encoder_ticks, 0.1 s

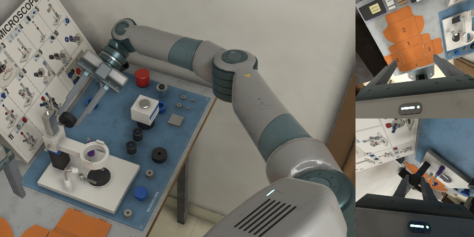R joints 71 45 -78 45 147 -81 48, 738 -325 932, 9 90 -43, -84 -16 -51, 40. L joints 97 19 -78 95 -82 103 -102, 589 32 1092, 0 0 -100, 0 -100 0, 128. Torso joints 696. Base. Camera 31 258 1969, 35 -54 -77, -84 -55 0
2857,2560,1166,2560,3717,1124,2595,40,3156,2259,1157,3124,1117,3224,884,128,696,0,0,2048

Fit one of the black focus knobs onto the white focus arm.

2856,2561,1165,2569,3717,1130,2600,0,3156,2259,1158,3124,1117,3224,885,128,696,0,0,2048
